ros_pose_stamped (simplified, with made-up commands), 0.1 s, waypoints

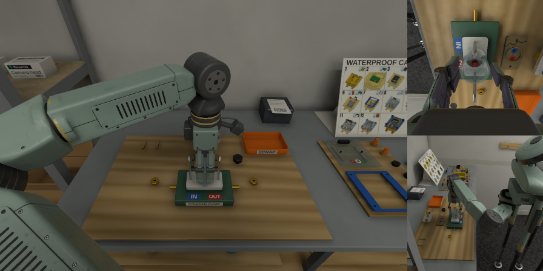R 587 -4 974, 0 1 -100, 100 0 0, 59. Base. Head 0 39. Camera 242 0 1357, 78 0 -63, 0 -100 0
pose: {position: {x: 0.5872, y: -0.0036, z: 0.9739}, orientation: {x: -0.707, y: -0.707, z: -0.001, w: 0.002}}
gripper: {position: 0.0591}
base: {forward: 0.0000, left: 0.0000, turn_left: 0.000}
head: {pan: -0.001, tilt: 0.681}

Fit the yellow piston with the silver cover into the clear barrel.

pose: {position: {x: 0.5871, y: -0.0036, z: 0.9739}, orientation: {x: -0.707, y: -0.707, z: 0.002, w: -0.001}}
gripper: {position: 0.0662}
base: {forward: -0.0001, left: -0.0001, turn_left: 0.000}
head: {pan: -0.007, tilt: 0.680}
